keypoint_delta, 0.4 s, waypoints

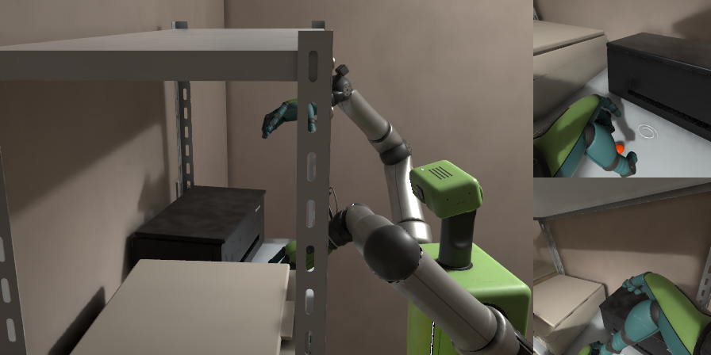R 58 282 1397, -16 68 -72, -96 -27 -4, 96, tips 15 -12 123, 21 106 124, 4 106 125, -13 107 122, -28 104 102. L 38 587 1301, -38 77 51, 81 1 59, 44, tips 15 -7 120, 15 -89 122, 6 -43 73, -10 -41 64, -22 -40 58. Camera 640, 0 27 96, 100 1 0

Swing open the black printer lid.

R500500500 L486461493439421550423423490t501519503i501483502m500500500r500500501l501501502
